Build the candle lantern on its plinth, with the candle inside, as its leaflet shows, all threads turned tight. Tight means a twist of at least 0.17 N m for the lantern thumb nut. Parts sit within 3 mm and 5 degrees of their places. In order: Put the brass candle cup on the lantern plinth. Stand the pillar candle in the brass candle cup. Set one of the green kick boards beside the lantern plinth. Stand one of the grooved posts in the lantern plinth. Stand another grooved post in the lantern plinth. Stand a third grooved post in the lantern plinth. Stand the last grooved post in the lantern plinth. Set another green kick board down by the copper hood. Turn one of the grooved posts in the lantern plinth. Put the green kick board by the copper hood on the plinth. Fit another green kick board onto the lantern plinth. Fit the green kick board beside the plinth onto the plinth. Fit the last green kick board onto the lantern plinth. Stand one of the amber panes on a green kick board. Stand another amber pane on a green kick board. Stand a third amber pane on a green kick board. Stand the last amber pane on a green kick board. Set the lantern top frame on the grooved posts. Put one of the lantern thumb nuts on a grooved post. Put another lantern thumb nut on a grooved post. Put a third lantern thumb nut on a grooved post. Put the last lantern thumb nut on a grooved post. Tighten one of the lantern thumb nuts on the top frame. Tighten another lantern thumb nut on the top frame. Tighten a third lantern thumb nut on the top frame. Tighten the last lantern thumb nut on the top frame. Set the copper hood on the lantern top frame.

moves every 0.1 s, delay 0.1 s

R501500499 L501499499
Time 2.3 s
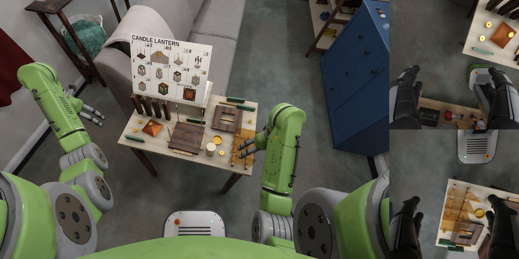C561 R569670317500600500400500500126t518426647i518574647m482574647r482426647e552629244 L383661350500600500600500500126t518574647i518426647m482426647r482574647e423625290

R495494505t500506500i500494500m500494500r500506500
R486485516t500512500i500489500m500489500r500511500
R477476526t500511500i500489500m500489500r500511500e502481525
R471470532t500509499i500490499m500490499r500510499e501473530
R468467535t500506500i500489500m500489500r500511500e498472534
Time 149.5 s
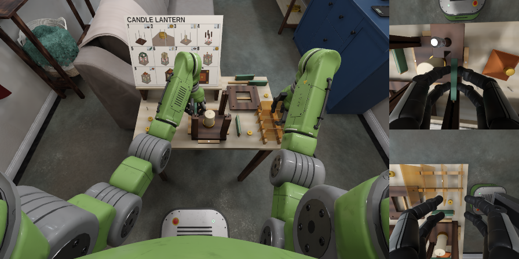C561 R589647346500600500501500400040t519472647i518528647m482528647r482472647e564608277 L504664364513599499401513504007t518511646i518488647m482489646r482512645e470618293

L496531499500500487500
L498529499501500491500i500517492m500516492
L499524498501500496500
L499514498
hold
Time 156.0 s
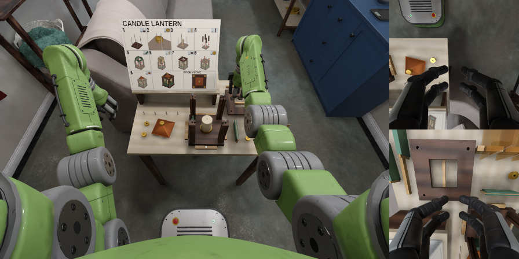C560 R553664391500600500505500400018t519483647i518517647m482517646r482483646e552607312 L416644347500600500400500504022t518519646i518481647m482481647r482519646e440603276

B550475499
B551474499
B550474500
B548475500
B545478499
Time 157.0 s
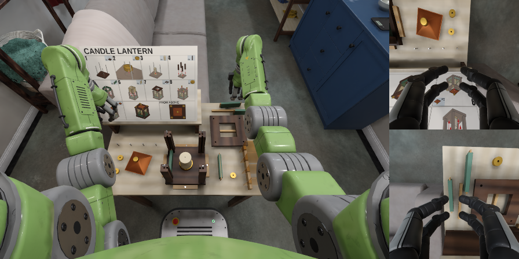C561 R552665389500600500505500400018t519483647i518517647m482517646r482483646e551607310 L415644345500600500400500504022t518519646i518481647m482481647r482519646e440603274

hold
hold
hold
hold
hold
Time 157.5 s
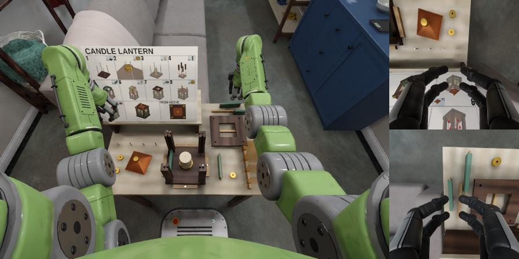C560 R553664391500600500505500400018t519483647i518517647m482517646r482483646e553607314 L416644346500600500400500503022t518519646i518481647m482481647r482519646e441603277

hold
hold
hold
hold
R497504501
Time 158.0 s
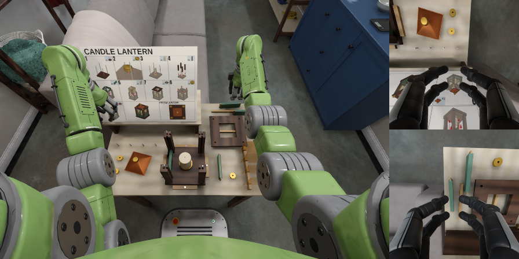C561 R553664390500600500505500400018t519483647i518517647m482517646r482483646e552607313 L416644346500600500400500504022t518519646i518481647m482481647r482519646e441603276

R494511503500499500500
R495515502
R497515500
R500509499
hold
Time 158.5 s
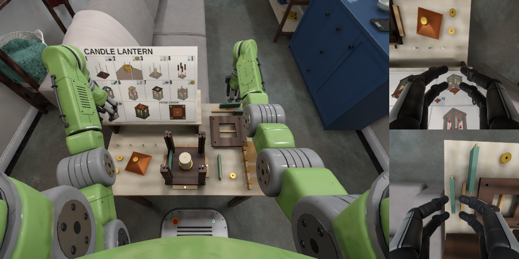C561 R551670391500600500506500400018t519483647i518517647m482517646r482483646e551607314 L416644346500600500400500504022t518519646i518481647m482481647r482519646e441603276

R501499498
hold
hold
hold
R501513501
R501525502500499500500
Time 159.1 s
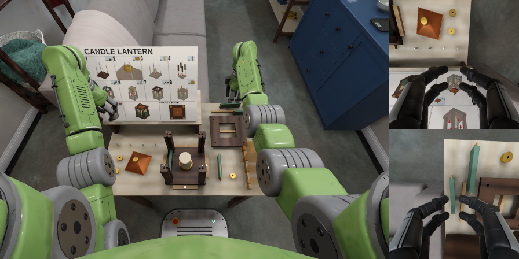C561 R551671391500600500506500400018t519483647i518517647m482517646r482483646e551607314 L416644346500600500400500504022t518519646i518481647m482481647r482519646e441603276

R501531501
R501526500
R501516499
R500505498
hold
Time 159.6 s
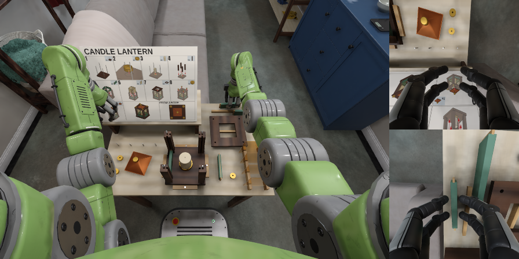C561 R551683392500600499506499400018t519483647i518517647m482517646r482483647e551605317 L416644346500600500400500504022t518519646i518481647m482481647r482519646e441603276

hold
Rt500503500i500497500m500498500r500503500
Rt500505500i500495500m500495500r500505500
Rt500505500
Rt500505500i500495500m500495500r500505500
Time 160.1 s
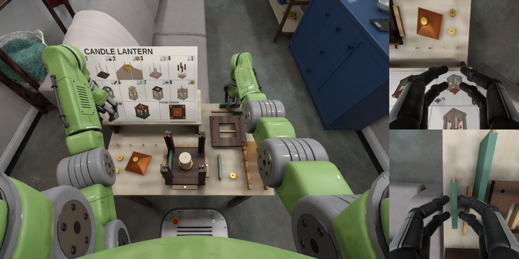C561 R551683393500600500506500400014t519485647i518515647m482516647r482485647e551605316 L416644346500600500400500504022t518519646i518481647m482481647r482519646e441603276

Rt500505500i500495500m500495500r500505500
Rt500501499i500498499m500498499r500502499
Rt500505497i500491496m500492496r500507496
Rt500509495i500485493m500486493r500513494
Rt500512495i500483492m500483493r500516493
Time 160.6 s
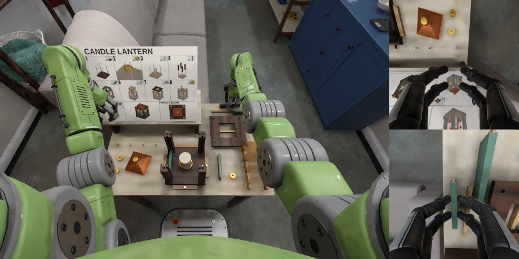C561 R551684393500600500506500400009t519488647i518512647m482512647r482488647e551605316 L416644346500600500400500504022t518519646i518481647m482481647r482519646e441603276

Rm500485493
hold
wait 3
R500497498
R500489498
R501480498
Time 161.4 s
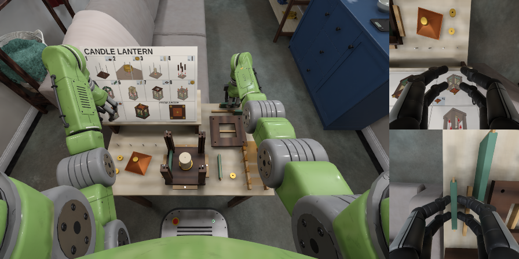C561 R551683392500600500506500400007t519489646i518512646m482511646r482488646e551605316 L416644346500600500400500504022t518519646i518481647m482481647r482519646e441603276

R501483498
hold
hold
hold
R500481498500500501500
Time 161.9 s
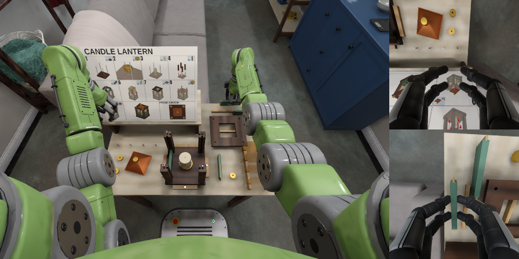C561 R551678392500600500506500400007t519489646i518512646m482511646r482488646e551606315 L416644346500600500400500504022t518519646i518481647m482481647r482519646e441603276

R500461498
R501446499500501501500
R501440498
R501436498500501501500
R500436498
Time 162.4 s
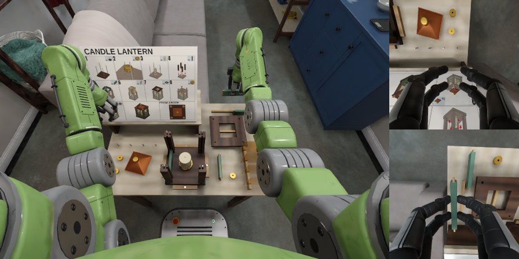C561 R551656392499600501505501400007t519489646i518512646m482511646r482488646e552603315 L415644346500600500400500504022t518519646i518481647m482481647r482519646e441603276

R500435499499500502500
R500436499
R501440499499501501500
R499447497
R492461490499501501500
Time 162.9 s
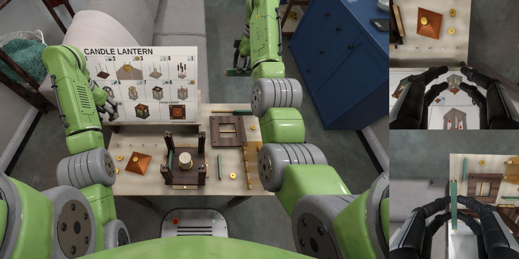C561 R551625392497600501504501400007t519489646i518512646m482511646r482488646e552586317 L416644346500600500400500504022t518519646i518481647m482481647r482519646e441603276

R483476480
R470488468
R460493460500500501500
R454496458499501501500
R452497459499501501500
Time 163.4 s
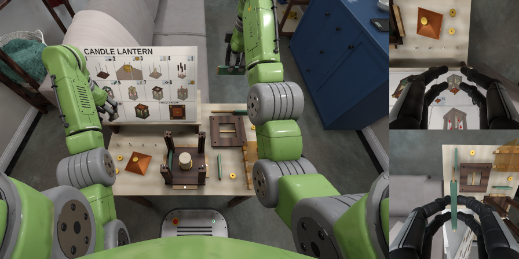C561 R537615379495600501503502400007t519489646i518511646m482511646r482488646e547581308 L415644346500600500400500504022t518519646i518481647m482481647r482519646e441603276

R449498463499501502500
R446500468
R443500474
R441501479498500501500
R440501484499501502500e473499499
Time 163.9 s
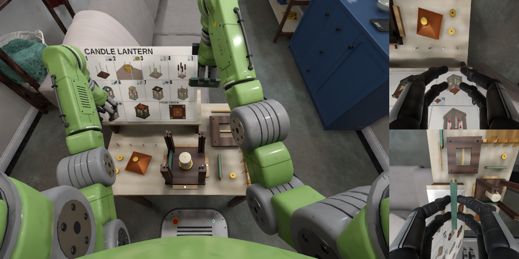C561 R509615364494600501502501400007t519489646i518511646m482511646r482488646e536582296 L416644346500600500400500504022t518519646i518481647m482481647r482519646e441603277

R440501489e472499502
R439502493500501502500e469498507
R440503497
R447505499
R458508500501500502500
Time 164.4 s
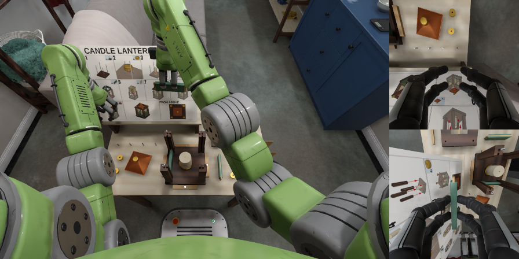C561 R478616360492600500501500400007t519489646i518511646m482511646r482488646e521580297 L416643346500600500400500504022t518519646i518481647m482481647r482519646e441603277

R476516500501501503500e489510502
R492523499e498515498
R501518499e502515499 Le499500502
hold
hold
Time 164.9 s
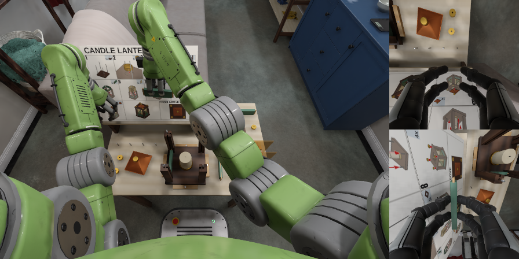C561 R469623360490600500500500400007t519489646i518511646m482511646r482488646e515585299 L416643346500600500400500504022t518519646i518481647m482481647r482519646e441602277

hold
hold
B494498500
B484494500
B472488500
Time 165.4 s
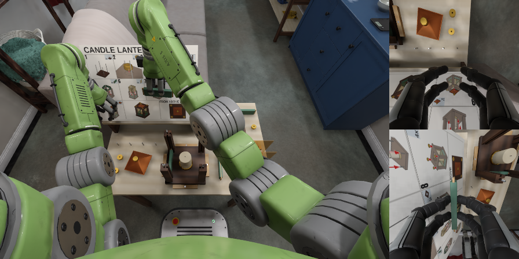C561 R469624360490600500500500400007t519489646i518511646m482511646r482488646e516585298 L416643346500600499400500504022t518519646i518481647m482481647r482519646e442602276

R504496493 B461484501
B451480501
B444478501
B439476500
B437475501
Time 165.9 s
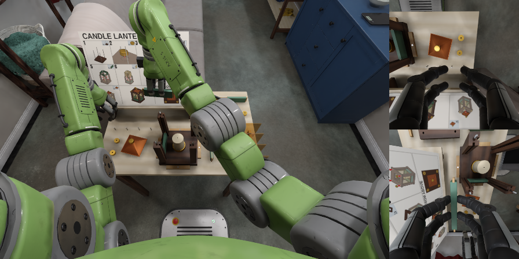C561 R469623360490599501500501400007t519489646i518511646m482511646r482488646e514586301 L416642346500600500400500504022t518519646i518481647m482481647r482519646e440602279

B438475501
B440476501
B445478500
B453481500
B461485501
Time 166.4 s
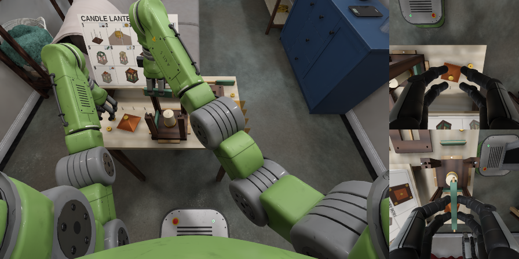C560 R469623361490599501500501400007t519489646i518511646m482511646r482488646e514586302 L416643347500600500400500504022t518519646i518481647m482481647r482519646e440602280

B472490501
B484494500
hold
hold
hold
